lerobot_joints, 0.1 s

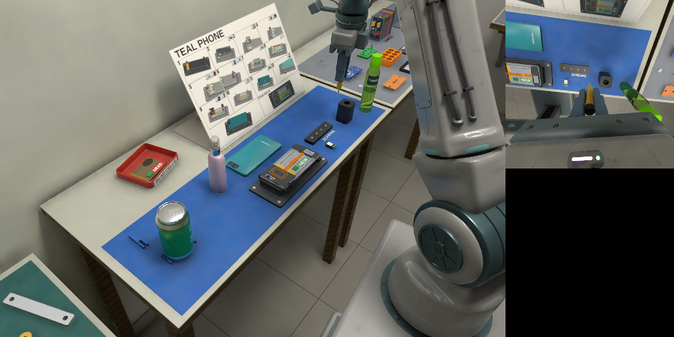R joints 30 32 -27 91 17 61 -68, 413 -408 895, 0 1 -100, 10 -99 -1, 14. Torso joints 406. Base. Camera 120 431 1359, 41 -62 -67, -84 -55 0
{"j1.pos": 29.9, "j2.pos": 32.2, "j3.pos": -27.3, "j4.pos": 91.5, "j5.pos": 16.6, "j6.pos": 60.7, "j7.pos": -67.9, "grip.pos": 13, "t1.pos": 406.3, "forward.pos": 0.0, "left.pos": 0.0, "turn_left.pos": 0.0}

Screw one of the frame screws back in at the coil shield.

{"j1.pos": 23.6, "j2.pos": 31.5, "j3.pos": -32.2, "j4.pos": 94.5, "j5.pos": 18.8, "j6.pos": 60.2, "j7.pos": -45.6, "grip.pos": 0, "t1.pos": 406.2, "forward.pos": 0.1, "left.pos": 0.0, "turn_left.pos": 0.0}
